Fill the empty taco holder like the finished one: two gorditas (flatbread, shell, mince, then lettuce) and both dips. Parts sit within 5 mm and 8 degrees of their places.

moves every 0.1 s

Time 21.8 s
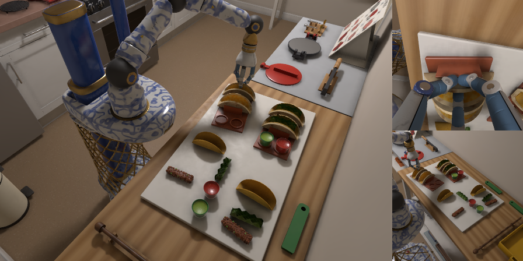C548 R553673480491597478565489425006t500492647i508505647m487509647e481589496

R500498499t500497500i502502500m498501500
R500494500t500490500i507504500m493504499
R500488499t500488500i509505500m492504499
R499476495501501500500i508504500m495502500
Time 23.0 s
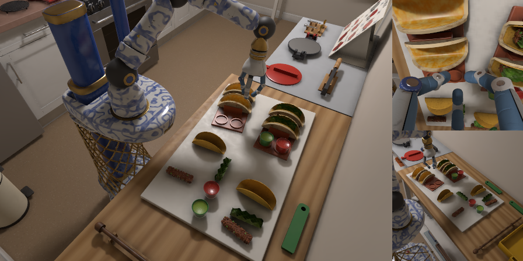C548 R553659442491598482558490419026t500479646i518510646m482511646e484578480

R501500440501503499500e515501477
R500500441501504499500
R501501440501504499500
R501502440500504499500
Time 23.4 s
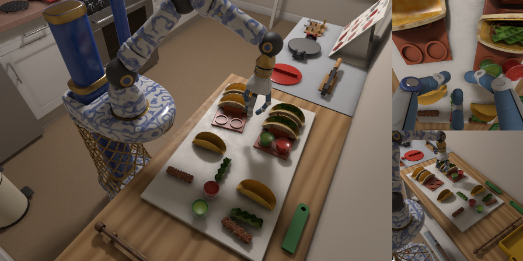C548 R554659420492598484554491416026t500479646i518510646m482511646e491579469

R501503441500504499500
R501503441501503499500
R501503440501503499500
R501503439501504499500e518515462
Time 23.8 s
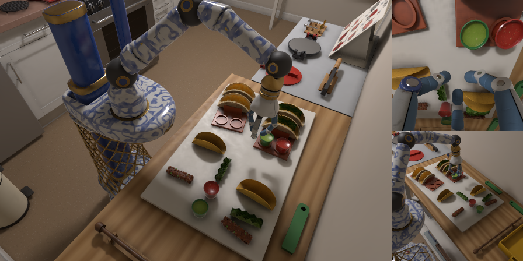C548 R554660395492599486549492413026t500479646i518510646m482511646e498582454

R501503441501504499500
R501503440500503499500
R500503440500503499500
R500503444501504499500
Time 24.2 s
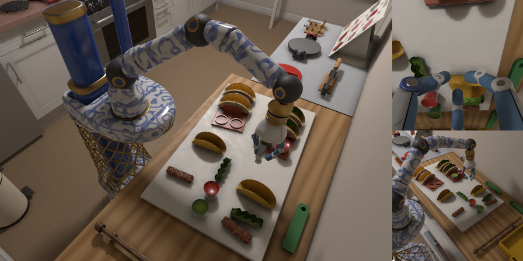C548 R555661370491599488545493411026t500479646i518510646m482511646e504590435

R501503451501503499500
R501502466500502499500
R500501481
R500500493
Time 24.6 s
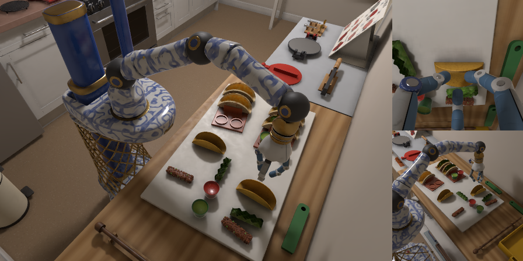C548 R555662355492599489542494409026t500479646i518510646m482511646e505597421

hold
hold
hold
hold
hold
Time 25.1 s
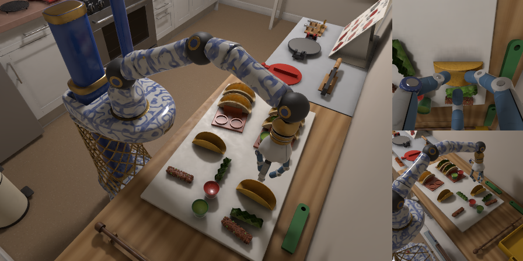C548 R555663354492599489542493409026t500479646i518510646m482511646e505597421

R500505500t500501500
R500510500
R501516499
R500520499
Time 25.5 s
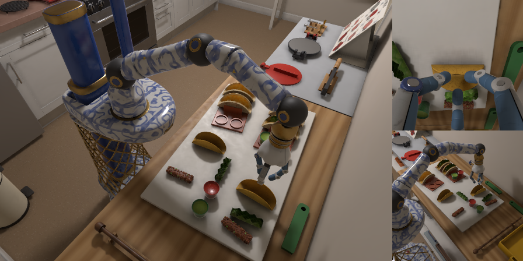C548 R555667354492599489542493409025t500480646i518510646m482511646e506598421

R499520499500501500500
R499516499
R500510499
R499506499e503504502
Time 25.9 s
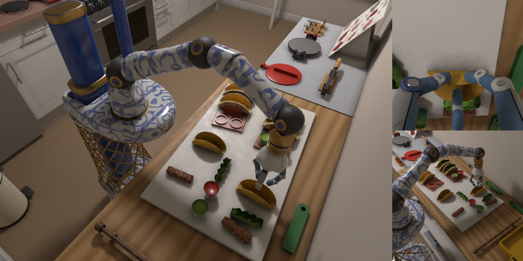C548 R555674354492599489541493409025t500480646i518510646m482511646e507600421

R499503499
hold
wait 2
Rt500502500i498499500m502499500
Rt500505500i496498500m504498500
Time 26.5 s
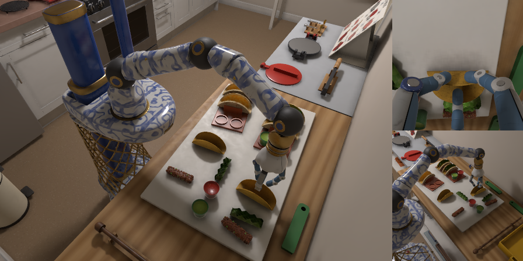C548 R555674354492599489541493409025t500480646i518510646m482510646e508601421

hold
Rt500505500i496498500m504498500
Rt500505500i496498500m504498500
Rt500505500i496498500m504498500
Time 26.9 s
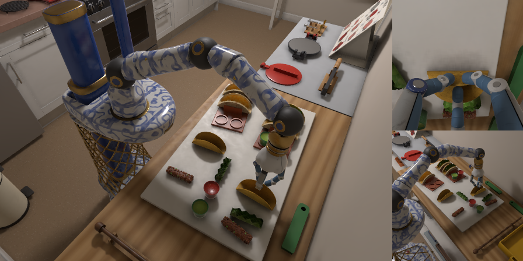C548 R555674354492599489541493409013t500487646i513508647m487508646e508601421

Rt500505500i496497500m504497500
Rt500505500i496497500m504497500
Rt500505500i496497500m504497500
Rt500499500i495498500m500499500
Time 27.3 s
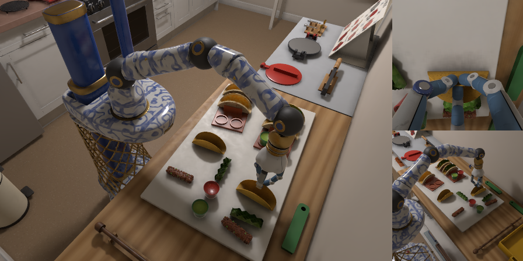C548 R555674354492599489541493409004t500492647i509505647m490506647e508601421

Rt500499500i495498500
Rt500503498i498499498m504498498
Rt500508497i494497496m509495496
Ri493497495m509495495
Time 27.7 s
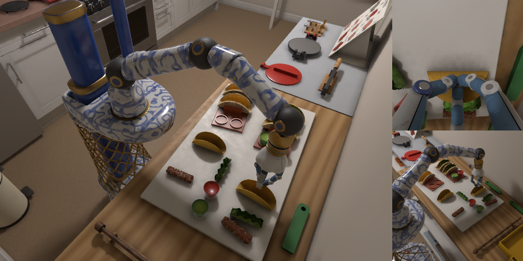C548 R555674354492599489541493409002t500492646i507504647m491505647e508601421

R500499500
R500495500
R500489501i494496496
R500475505
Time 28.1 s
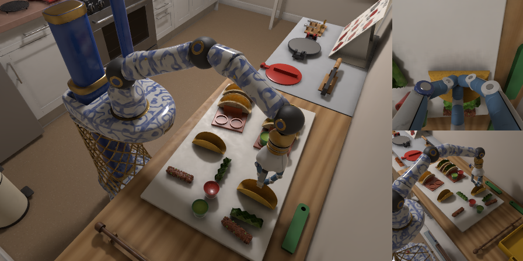C548 R555672354492599489541493409001t500493647i507504646m491505647e507600421

R500462512500499500500
R499454527500498500500
R499456542500497500500
R499468554499497501500
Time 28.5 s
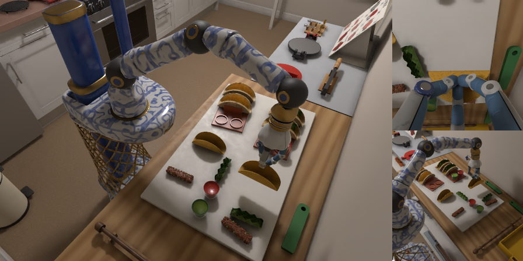C548 R555657361493599489543493410001t500493647i507504646m491505647e503589430

R499482559499496501500e489477548
R499493561500496501500e488482547
R499498560500496501500e486485543
R499500560500496501500e484486540
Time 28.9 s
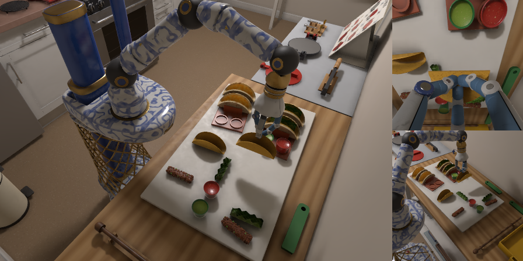C548 R554650388493599487548492413001t500493647i507504646m491505647e498580449

R499500561500496501500e483489538
R499500560500497501500
R499501560500497501500
R499502560500497501500
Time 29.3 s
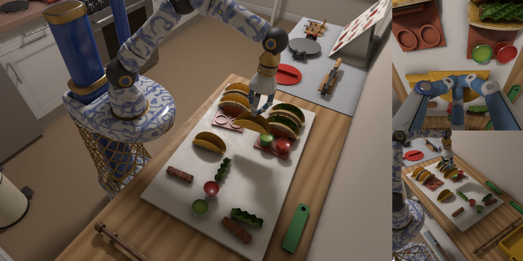C548 R554651414493599486553492415001t500493647i507504646m491505647e490576464

R499502559500496501500
R499503559500496501500
R499503559500496500500e485501527
R499503560500497500500
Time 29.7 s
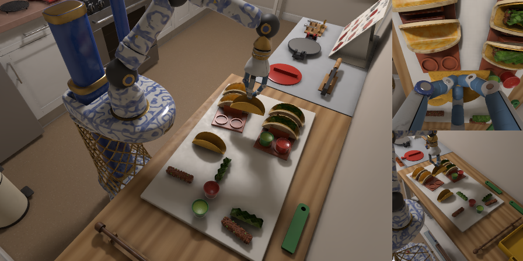C548 R553652438493599485557491419001t500493647i507504646m491505647e483575476

R499503560500497500500t500506497m507494496
R499503559500496501500
R499503558500496501500
R499503555500497501500
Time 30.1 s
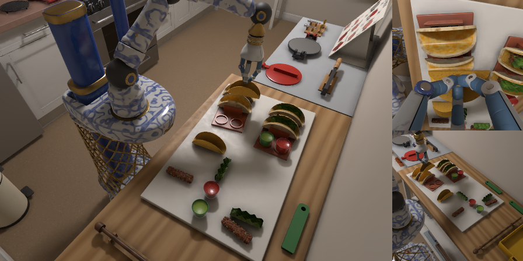C548 R553653464493598483562491422001t500493647i507504646m491505647e478577485

R499503549500497500500e495510518
R499502534e497508514
R500501519
R500500507
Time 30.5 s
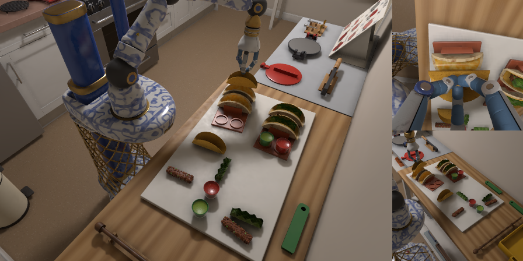C548 R553654479494598483564491423001t500493647i507504646m491505647e477580491

hold
hold
hold
hold
R500500499500499500500
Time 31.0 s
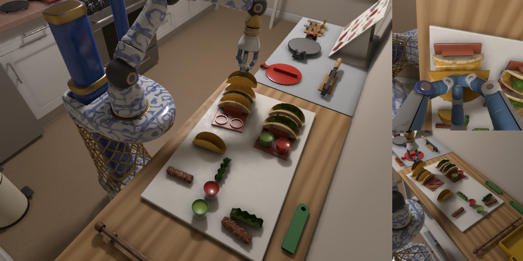C548 R553654479494598483564491424001t500493647i507504646m491505647e477580491

R500502499
R499506499501500500500
R499512498
R499517497
